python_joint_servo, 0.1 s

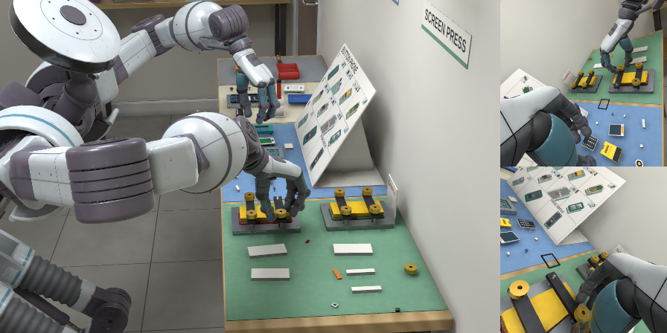R joints -19 128 57 133 67 -47 60, 630 -95 57, 5 2 -100, 85 52 5, 31, tips 22 32 154, 34 83 155, 9 83 154. L joints 134 77 -75 131 97 -70 16, 570 240 162, -1 0 -100, -74 67 1, 30, tips 22 -33 153, 34 -83 155, 9 -83 154. Torso joints 274. Camera 593 -1417 838, -2 89 -45, 100 1 -2
right.servo_j([-0.327, 2.229, 0.989, 2.319, 1.164, -0.821, 1.042])
right.gripper.move(0.031)
right.move_thumb(0.022, 0.032, 0.154)
right.move_index(0.034, 0.083, 0.155)
right.move_middle(0.009, 0.083, 0.154)
left.servo_j([2.345, 1.338, -1.316, 2.289, 1.701, -1.223, 0.271])
left.gripper.move(0.030)
left.move_thumb(0.022, -0.033, 0.153)
left.move_index(0.034, -0.083, 0.155)
left.move_middle(0.009, -0.083, 0.154)
torso.move(0.274)

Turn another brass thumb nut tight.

right.servo_j([-0.326, 2.230, 0.990, 2.317, 1.166, -0.820, 1.042])
right.gripper.move(0.027)
right.move_thumb(0.022, 0.035, 0.154)
right.move_index(0.034, 0.081, 0.155)
right.move_middle(0.009, 0.081, 0.154)
left.move_index(0.034, -0.084, 0.154)
left.move_middle(0.009, -0.083, 0.155)
